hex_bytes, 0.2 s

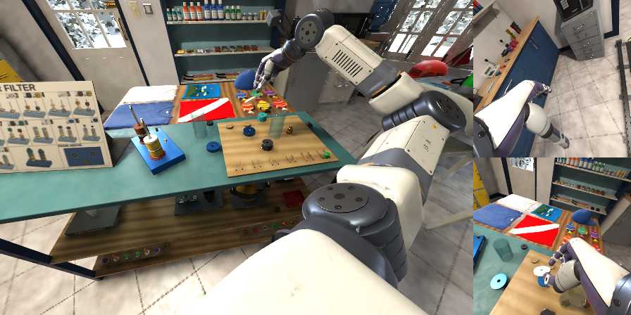R 74 211 581, -43 90 -9, -18 1 98, 8, tips 16 29 123, 16 60 123, 6 46 62, -10 43 56, -22 42 51. L -569 240 -543, 0 100 0, 64 0 77, 96, tips 15 12 123, 21 -106 124, 4 -106 125, -13 -107 122, -28 -104 102. Base. Head -43 44. Camera 445, 0 69 72, 100 0 0

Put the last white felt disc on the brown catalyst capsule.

A378328978097C57D1FFF7FE8307F98097DC7FC800800800800800800800800800800800800800800800000800800800800800800800800800800800800800800800800800800800800
